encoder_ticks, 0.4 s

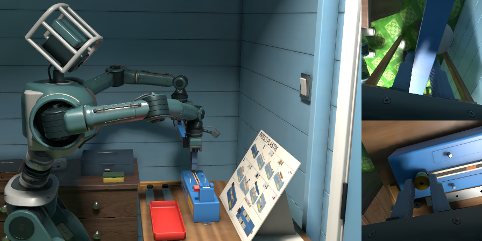R joints 99 -3 -112 59 -71 76 60, 526 46 902, 0 0 -100, -3 -100 0, 23. L joints 111 57 -115 77 103 -85 -73, 519 406 972, 0 -1 -100, 100 -1 0, 25. Torso joints 365. Base. Camera 230 -1763 1477, 13 97 -21, 99 -13 2
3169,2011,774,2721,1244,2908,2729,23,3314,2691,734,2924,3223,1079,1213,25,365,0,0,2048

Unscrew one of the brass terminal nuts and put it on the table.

3142,2021,821,2721,1193,2934,2111,0,3315,2691,735,2924,3223,1077,1213,0,365,0,0,2048
